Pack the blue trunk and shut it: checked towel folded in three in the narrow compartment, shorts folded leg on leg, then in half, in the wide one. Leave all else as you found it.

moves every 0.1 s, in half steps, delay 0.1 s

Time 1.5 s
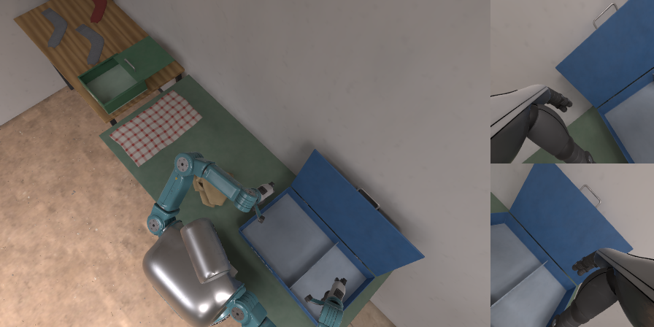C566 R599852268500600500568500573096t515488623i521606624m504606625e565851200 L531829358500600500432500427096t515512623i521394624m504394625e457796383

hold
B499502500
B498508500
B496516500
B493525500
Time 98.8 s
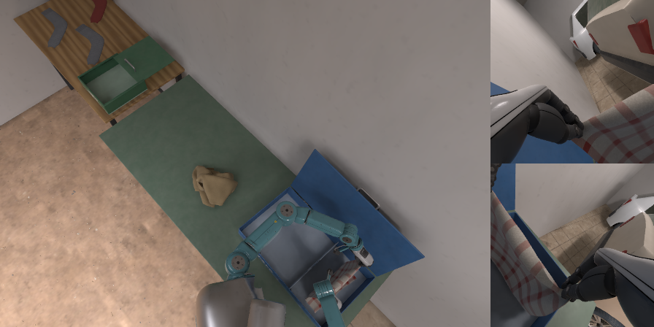C566 R604890262485598512576519438000t516544625i522554627m502546625e598824202 L649890302516598488424520562000t514458625i521454624m505447627e557850348

R485522517e510544511 L486522515502500504500
R486520515503500502500e507542511 L486520515
R486520515503500502500e506540510 L485520517501500503500
R486520515502500504500e502532513 L486520515502500504500
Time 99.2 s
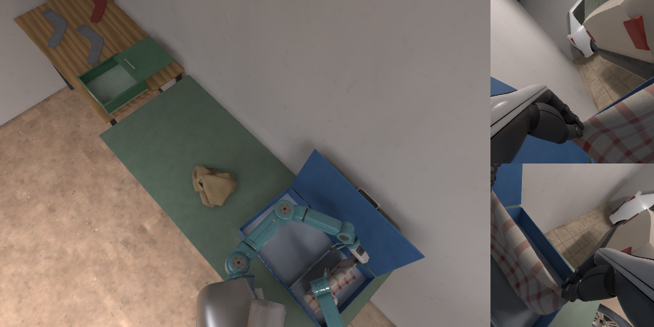C566 R601894266483598514576522439000t516545625i522554627m502546625e599833204 L646894305514598489424518562000t514458625i521454624m505447627e555852351

R486522515502500504500 L486520515
R486522515502500504500 L486522515
R486520515502500504500 L486520515501500503500
R486520515502500504500 L486520515502500504500
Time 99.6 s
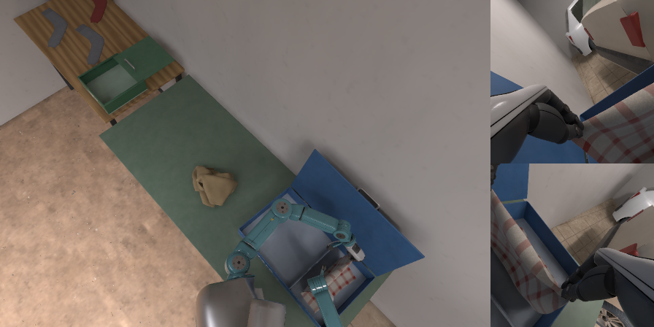C566 R598899269480597516575525439000t516545625i522554627m502546625e599837207 L643899308512599490424516562000t514458625i521454624m505447627e553853352

R486522515502500504500 L485522517502500504500
R486522515503500502500e498528511 L486522515502500504500
R486520515503500502500e499538509 L486520515
R486520515504500505500 L486520515503500502500
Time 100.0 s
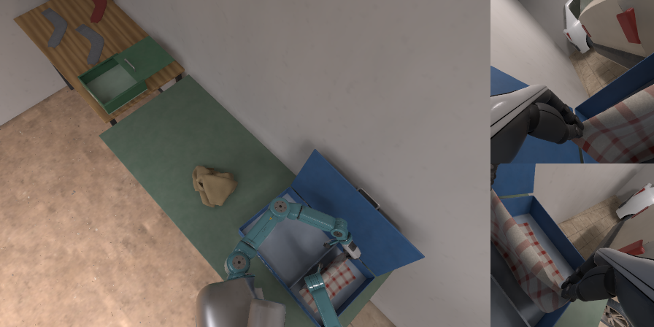C566 R595903273478596518575528439000t516545625i522554627m502546625e598842209 L640903312510599491423513563000t514458625i521454624m505447627e550855354

R488522516 L486520515
R486522515502500504500 L486520515501500503500
R486520515502500504500 L488520516501500503500
R487518513502500504500 L488520516503500502500
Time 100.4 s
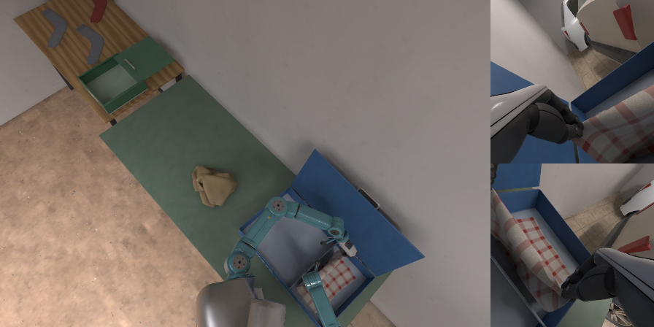C566 R592908276475595520574531440000t516545625i522554627m502546625e597846211 L637908315508599493423511563000t514458625i521454624m505447627e548856355

R490518513503500502500 L487518513503500502500e491496507
R491514511503502502500 L489514510
R493510508 L494508506
R496504502501500503500 L498504503
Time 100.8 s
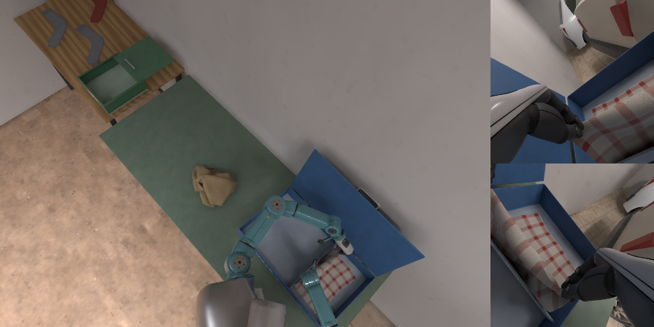C566 R590911279474594521573534440000t516545625i522554627m502546625e596848213 L635911318507600494423509563000t514458625i521454624m505447627e546856357

hold
R500500500 L500500500
hold
hold
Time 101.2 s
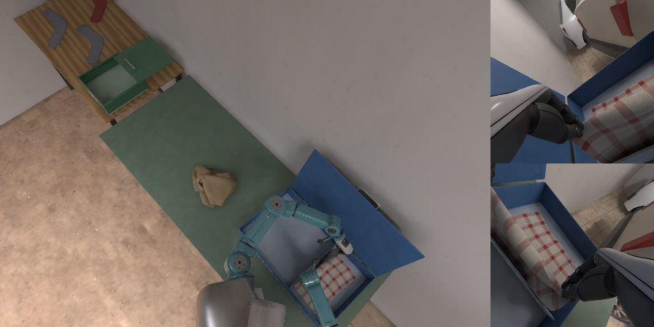C566 R590911279473594522573534440000t516545625i522554627m503546625e596849213 L635911318507600494423509563000t514458625i521454624m505447627e546856357

hold
hold
hold
hold
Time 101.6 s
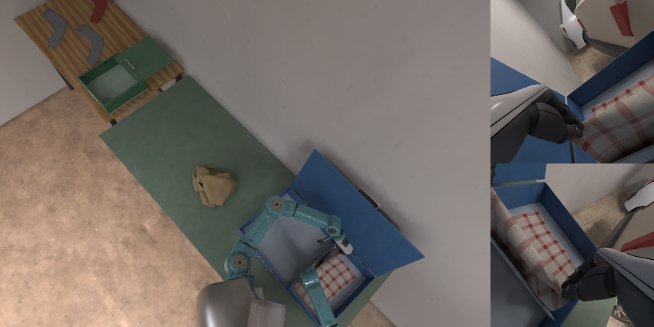C566 R590911279473594522573534440000t516546625i522554627m503546624e596849213 L635911318507600494423509563000t514458625i521454624m505447627e546856357

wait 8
Rt503533484
hold
hold
hold
hold
hold
hold
R501506498 L500506500
R501514498e500516500 L501514498
R501520498e500526496 L502520497
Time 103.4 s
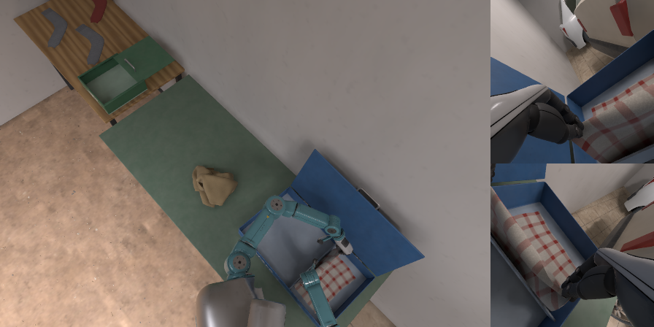C566 R590912278473594521573534440000t516546625i522554627m503546625e597850213 L635912318507600494423509563000t514458625i521454624m505447627e547857356

R504524498499500497500e499530497 L502524497
R506526494e499528497 L505526496
R507526492497500498500e498524499 L507526492498500499500
R508522491498500496500e499524495 L509524489
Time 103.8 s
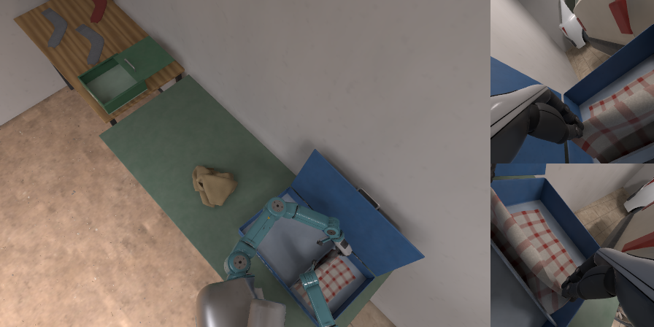C566 R591917277475595520573532440000t516546625i522554627m503546625e596856212 L636917317507600494423510563000t514458625i521454624m505447627e548859355

R508522491498500496500e499524495 L509524489499500497500
R510522487498500496500 L512520488499500497500
R511520486496500495500 L511522486498500499500
R513518487496500495500 L513518487497500498500
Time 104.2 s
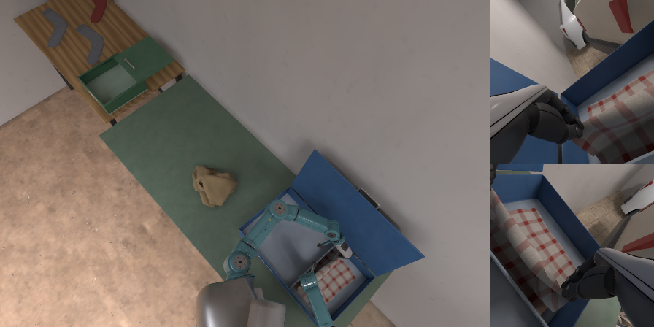C566 R593922275478596518574529439000t516546625i522554627m503546624e596860211 L638922314509599493423511563000t514458625i521454624m505447627e550862353

R513518487496500495500e500518496 L513518487498500496500
R514518485494500494500e500522493 L514518485
R512516484495500492500e500520493 L514516485499500497500
R512516484495500492500e500518493 L515516483498500496500
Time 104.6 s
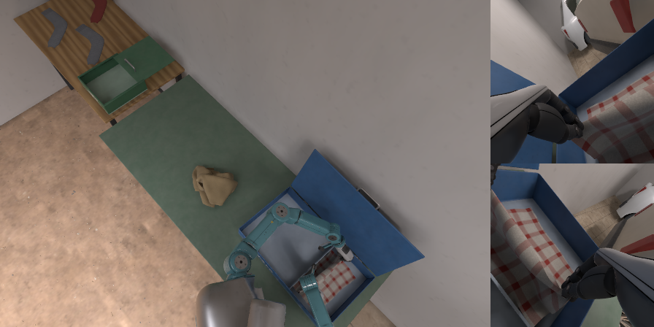C566 R596926271482597515575523438000t516546625i522554627m503546624e596863209 L641926311510599491423514563000t514458625i521454624m505447627e552865350

R513516487494500494500e498518492 L514516485
R514516485494500494500e498518492 L514516485498500496500
R514516485497500493500e498518492 L514516485
R514518485497500493500e498520492 L512518484498500499500
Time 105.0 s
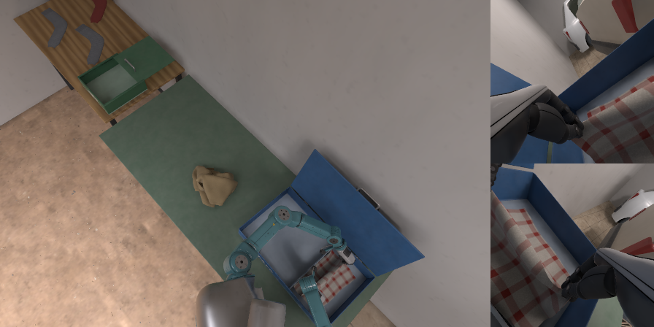C566 R599929268486598511576518438000t516546625i522554627m503546624e596867208 L644929307513599490424516562000t514458625i521454624m505447627e555868347

R514518485494500494500e497518493 L514518485499500497500
R512518484494500494500e497518493 L514518485498500496500
R511518486495500492500e497518493 L514518485
R513518487495500492500e497518493 L512518484497500498500
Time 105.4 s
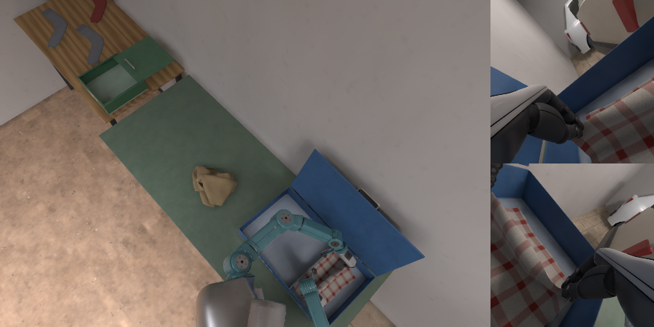C566 R602933265491599508577512437000t516546625i522554627m503546624e595871206 L647933304514598488424518562000t514458625i521454624m505447627e557871343

R513518487495500492500e497520493 L512518484
R513518487494500494500e495518492 L513518487499500497500
R511518486494500494500e495518492 L513518487499500497500
R512518484495502492500e495518492 L514518485498500496500
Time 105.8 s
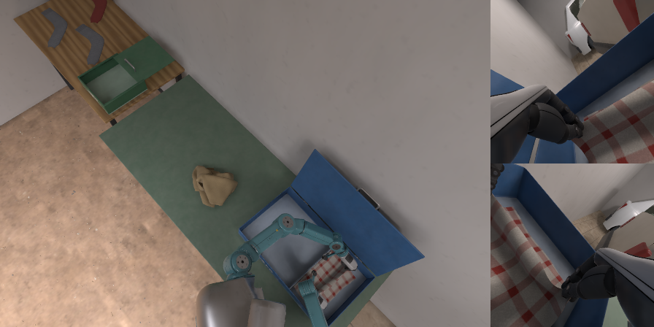C566 R605937261495600504577506437000t516546625i522554627m503546624e595875205 L650937301516598487424520562000t514458625i521454624m505447627e559874339

R513518487495500492500e495518492 L514518485
R513518487495500492500e494518494 L514518485499500497500
R513518487495500492500e494516494 L513518487498500496500
R511518486494500494500e494516494 L514518485
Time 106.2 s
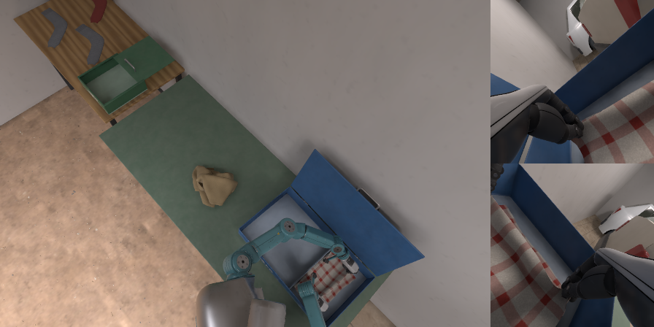C566 R607941258500600500577500437000t516546625i522554627m503546624e593879204 L653941297518597485425523562000t514458625i521454624m505447627e561878334

R513518487494500494500e492518493 L514518485499500497500
R513518487495500492500e492518493 L514518485499500497500
R512518484495500492500e492516493 L514518485498500496500
R512518484495500492500e492516493 L512518484
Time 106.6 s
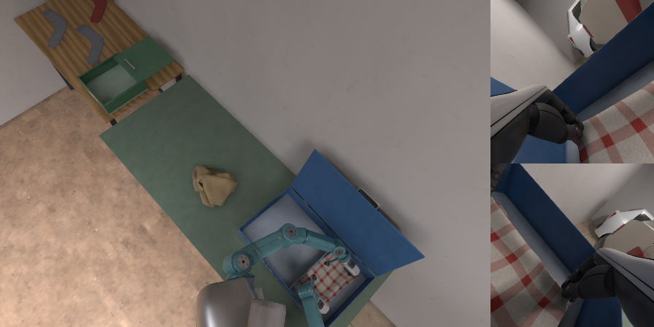C566 R610945255505600496577494437000t516545625i522554627m503546624e592882202 L656945294520597484425525562000t514458625i521454624m505447627e564881328

R513518487495500492500e493516496 L512518484498500499500
R513516487495500492500e492516498 L513516487498500499500
R510516487495500492500e492516498 L512516488499500497500
R508512491496500495500e492514498 L508512491499498497500
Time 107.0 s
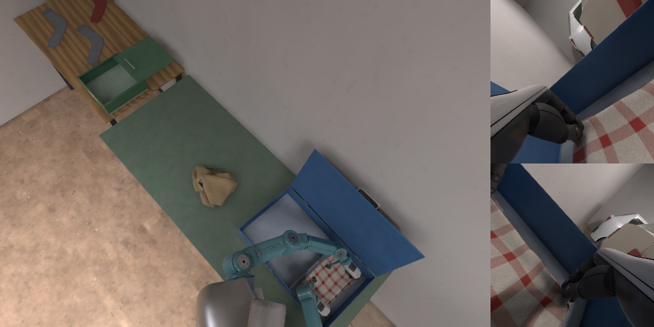C566 R613948252510599492577487437000t516545625i522554627m503546624e590886201 L658948291521596483426527561000t514458625i521454624m505447627e566883321

R504508493498500496500e492514498 L505510491
R502504497 L504506498498500499500
hold
L500500500
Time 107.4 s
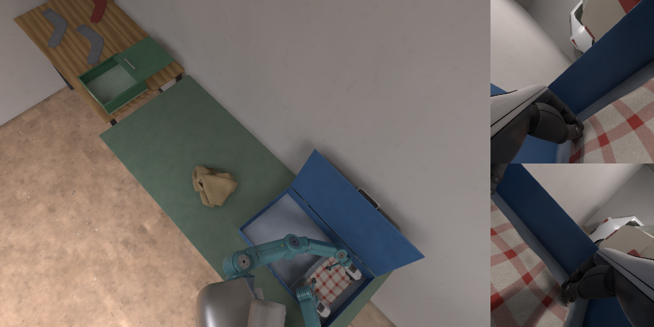C566 R614950251511599491577486437000t516545625i522554627m503546624e589888201 L659950290522596482426528561000t514458625i521454624m505447627e567884318

hold
Rt503532484i496476489 Lt505468484
R500498500t501521490i498485494m502498497 L500498500t504478490i498509495m499507495
R500496500t499498499i499500498m501511501 L500496500t502500498i500493500m499494498
R500494500t499486499i499512498m500520501 L502494501t501515500i501481501m499487498
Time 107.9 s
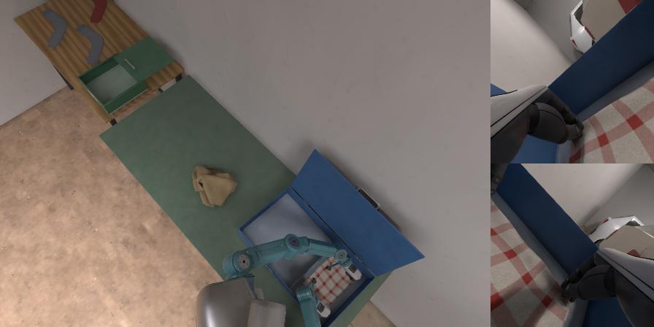C566 R614949251511599491577486437000t517546625i523556627m504548624e589887201 L659949290522596482426528561000t513458624i520451625m504446626e567884318

Rt499484500i498510498m501517501 L502494501t502518501i501482501m500487499
R500496500t498479499i498513498m501517500 L500496500t502516501i501484501m500489500
Rt499489500i499506500m501507500 Lt501506500i500493500m500495500
Rt499495500m500503500 Li500498500
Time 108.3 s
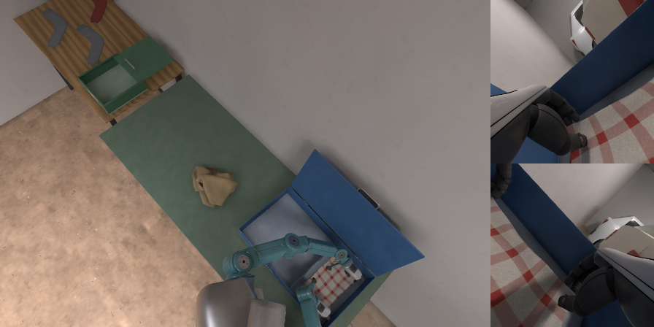C566 R613948251511599491577486437027t515526624i521568625m504569625e590887201 L659948290522596482426528561027t515474625i521432625m504432625e567883319

Lt500499500m500500501
Rt500501500m500499500 L500498500m500501500
R500498500 Lm500501500
R500496500 L500496500
R502494501 L500494500
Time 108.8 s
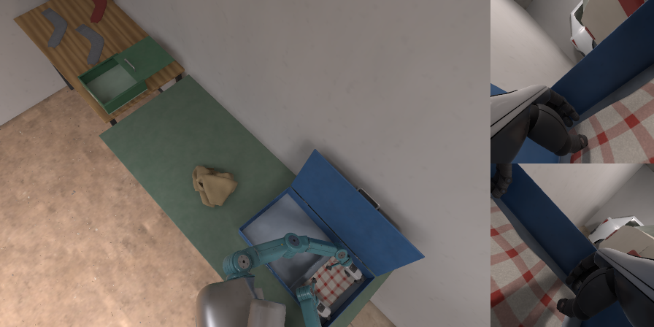C566 R613948251511599491577486437026t515526624i521568625m504568625e590887201 L659948290522596482426528561026t515474625i521432626m504433625e566883320

R500490500 L500490500
R500484500 L500484500
R500476500 L500476500
R500472500e513478501 L500472500
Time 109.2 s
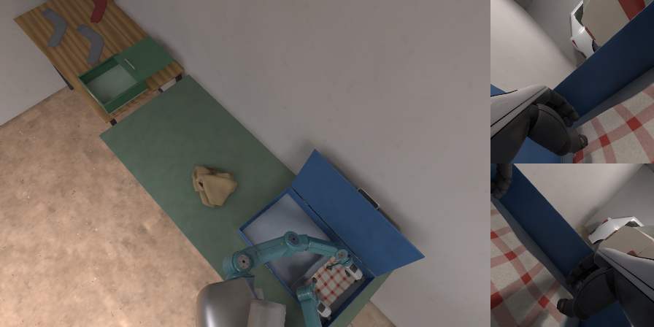C566 R614945251512599491577485437026t515526624i521568625m504568625e591886200 L659945290522596482426528561026t515474625i521432626m504433625e566882323

R501480498e512480503 L500480500
Re505490503
hold
hold
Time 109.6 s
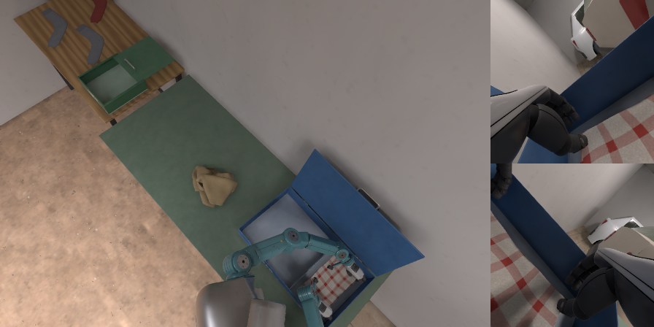C566 R614942251512599491577485437026t515526624i521568625m504568625e592883200 L659942290522596482426528561026t515474625i521432626m504433625e566880324

R499484502501498503500e510486499 L500484500502500501500
R498466503503496507500e519470495 L500464500502498504500
R500446504505492508500e528456489 L496444502504494505500
R501434505507490509500e528450484 L493434503505492508500
